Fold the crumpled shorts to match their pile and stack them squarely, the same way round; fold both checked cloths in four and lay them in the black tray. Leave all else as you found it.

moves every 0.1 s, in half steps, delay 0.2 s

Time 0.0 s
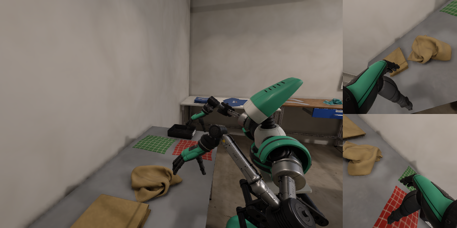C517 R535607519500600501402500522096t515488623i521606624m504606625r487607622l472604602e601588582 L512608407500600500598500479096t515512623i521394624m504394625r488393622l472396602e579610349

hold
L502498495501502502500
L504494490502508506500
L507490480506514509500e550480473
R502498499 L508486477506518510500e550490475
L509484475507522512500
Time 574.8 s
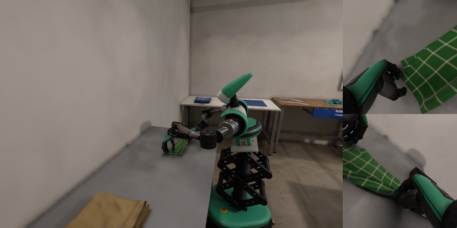C517 R530660594483598508411481542000t514548620i519559625m504557624r488553622l472555609e584619662 L490660545516596478587476457030t515476625i521430625m504431625r487430622l473428610e545601470

L502506495
L501508493
L501508493
L501508493
L503506492
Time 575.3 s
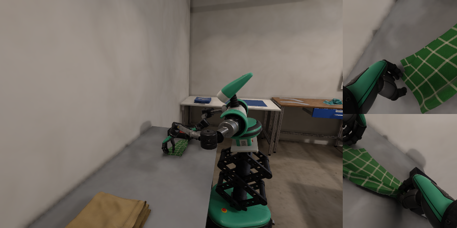C517 R530660594483598508411481542000t514548620i519559625m504557624r488553622l472555609e584619662 L490661544516596478587476457030t515476625i521430625m504431625r487430622l473428610e545601470

L502504495
hold
hold
hold
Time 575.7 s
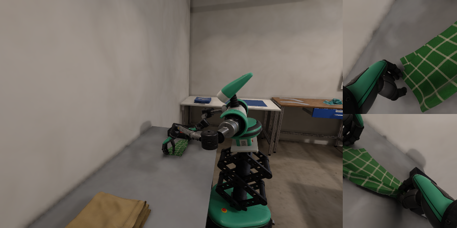C517 R530660594483598508411481542000t514548620i519559625m504557624r488553622l472555609e584619662 L491662543516596478587476457030t515476625i521430625m504431625r487430622l473428610e546602469

hold
L501502502
hold
L500504500
L500504500
L502504499
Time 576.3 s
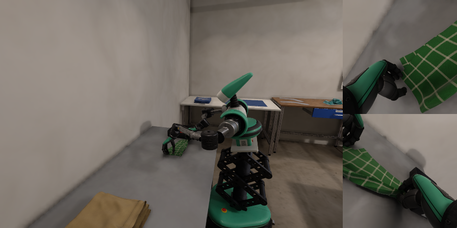C517 R530660594483598508411481542000t514548620i519559625m504557624r488553622l472555609e584619662 L491663543516596478587476457030t515476625i521430625m504431625r487430622l473428610e546602469

L500504500
L495504504
L492504507
L493502509
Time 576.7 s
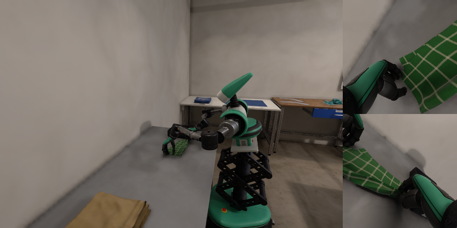C517 R530660594483598508411481542000t514548620i519559625m504557624r488553622l472555609e584619662 L491663543516596479587476457030t515476625i521431625m504431625r487430622l473428610e546602469

L492502507i500497501
L490502508
L491502510i500496502
L491502510i500495502
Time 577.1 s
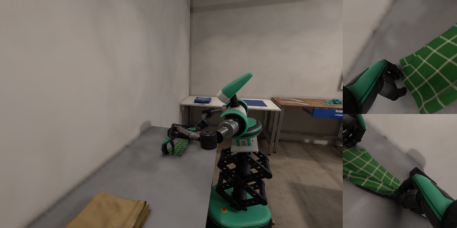C517 R530660594483598508411481542000t514548620i519559625m504557624r488553622l472555609e584619662 L489664545516596479587476457029t515476625i521433624m504431625r487430622l473428610e545602471

L490504508
L490504508i501494501
L493504509i501493501
L493504509i501492501
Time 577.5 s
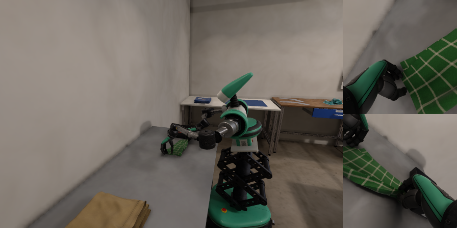C517 R530660594483598508411481542000t514548620i519559625m504557624r488553622l472555609e584619662 L487663546516596479587476457029t515476625i521434625m504431625r487430622l473428610e543602472

L494504507i501492501
hold
L498504501i501492501
hold
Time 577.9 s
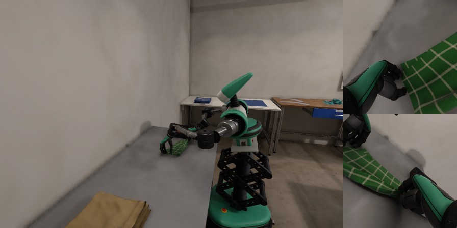C517 R530660594483598508411481542000t514548620i519559625m504557624r488553622l472555609e584619662 L486663548516596479587476457029t515476625i521432625m504431625r487430622l473428610e542603474

Li500493501
hold
L498504501
L495504504
L492504507
L493504509
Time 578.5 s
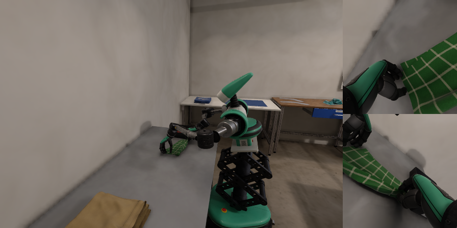C517 R530660594483598508411481542000t514548620i519559625m504557624r488553622l472555609e584619662 L486663548516596479587476456030t515476625i521430625m504431625r487430622l473428610e541603474

L493502509
L493502509
L491504510
L491504510
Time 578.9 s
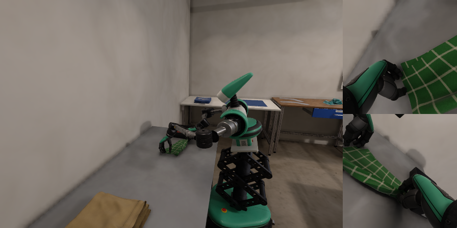C517 R530660594483598508411481542000t514548620i519559625m504557624r488553622l472555609e584619662 L484663550516596479587476456031t515476625i521429626m504431625r487430622l473428610e540603476

L493502509i501496500
L493502509
L493504509i501497500
L491502510i500498501
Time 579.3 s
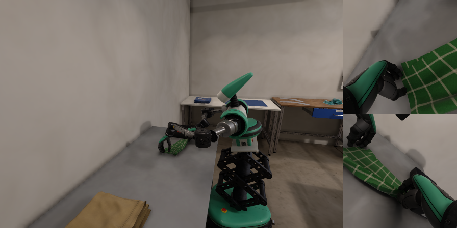C517 R530660594483598508411481542000t514548620i519559625m504557624r488553622l472555609e584619662 L482663552516596479587476456031t515476625i521429625m504431625r487430622l473428610e538603478

L493502509i500498501
L493502509i500498501
L494504507
Li500498501
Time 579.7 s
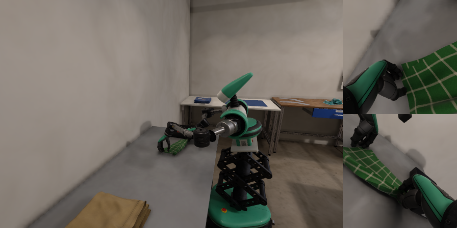C517 R530660594483598508411481542000t514548620i519559625m504557624r488553622l472555609e584619662 L481663554516596479587476456031t515476625i521430625m504431625r487430622l473428610e537603480

L498502501
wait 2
R504500499 L500498500i500496500
R507502495 L500492500
R509502494 L500488500
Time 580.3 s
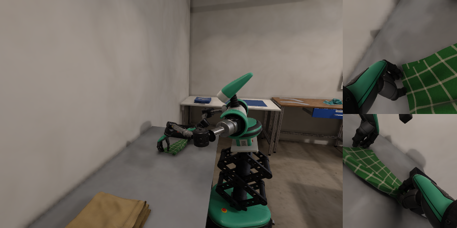C517 R530660594483598508411481542000t514548620i519559625m504557624r488553622l472555609e584619662 L480663555516596479587476456030t515476625i521431626m504431625r487430622l473428610e536603481

R509502494 L500484500i500501500
R509500494 L500484500i500503500
R510502494 L500484500
R509502494 L500486500
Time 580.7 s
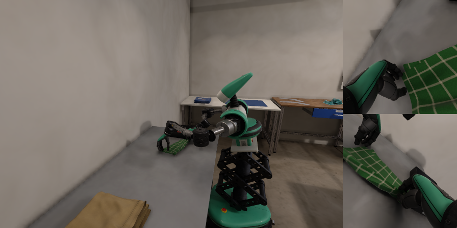C517 R532660593483598508411481542000t514548620i519559625m504557624r488553622l472555609e584620662 L480661555516596479587476457031t515476625i521428626m504431625r487430622l473428610e536603481

R509502494t505521489i501481493 L501486497
R505500496t504511494i501488495m501498498r500505500l500504501 L499484492
Rt502491501i501501499m500506500r500511500l499510501 L497480482
Rt500477504i500510500m500512501r500516500l500513500 L495480476501500502500
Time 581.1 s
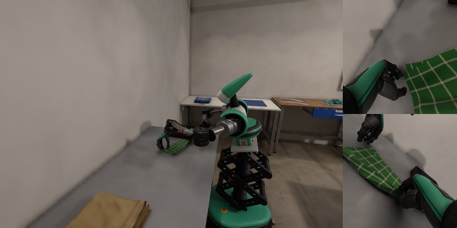C517 R533661592483598508411481542000t514548621i521559625m504558624r488553622l472555609e583621661 L480658555516596479587476457030t515476625i521430626m504431625r487430622l473428610e536602481

Rt501474504i500512500m500512501r500512500 L494480474
Rt500480503m500508501r500508500l501508500 L495480476
R500498500t500492500i500504500l501506500 L495478476
R504492499t500499500 L495480476
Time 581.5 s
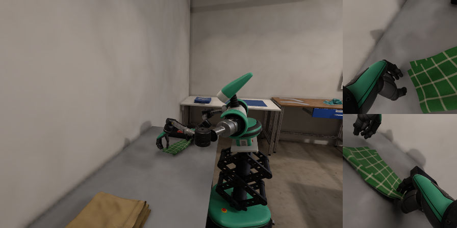C517 R534661592483598508411481542027t515527624i521568625m504569625r488569622l472568609e583621661 L479654550515597479587477456030t515476625i521430626m504431625r487430622l473428610e538601478

R507484495 L495480476
R509480494 L494480474
R508478493 L494478474
R509480494 L497480475
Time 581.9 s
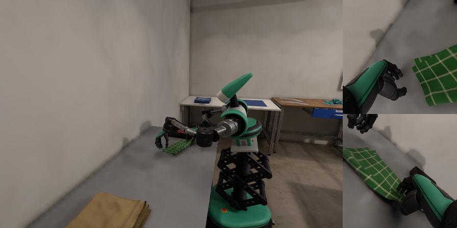C517 R534659591483598508411481542032t515523624i521571625m504571625r487571622l473573609e583620661 L478650545515597479587477456030t515476625i521430626m504431625r487430622l473428610e540600476

R509480494 L497480475
R509480494e490482497 L495480476
R509478494e488474496 L495480476
R505476496e490470497 L497488482
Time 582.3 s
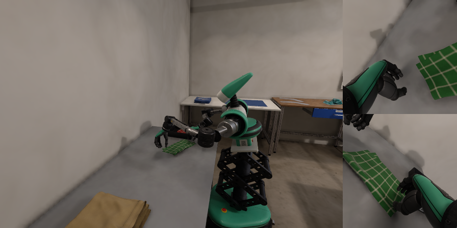C517 R536655590483598508411481542032t515523624i521571625m504571625r487571622l473573609e582619660 L477646540515597479587477456030t515476625i521430626m504431625r487430622l473428610e542600473

R503472497e493470499 L497494488
R502470499e494468500 L498498490
R500472500e494470500 L498500490
R500480500
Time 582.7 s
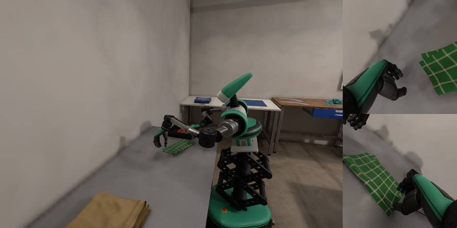C517 R537650589483598508411481542032t515523624i521571625m504571625r487571622l473573609e580614659 L476644537515597479587477456030t515476625i521430626m504431625r487430622l473428610e544599471

hold
hold
hold
R498498501500496500500t500494500i500506500m500506500r500506500l500506500e502490506 L502498506500506500500t500505500i500495500m500495500r500495500l500495500
R497496499499490498500t500488500i500511500m500511500r500511500l500511500e504478509 L504496511502514499500t500510500i500490500m500490500r500489500l500490500
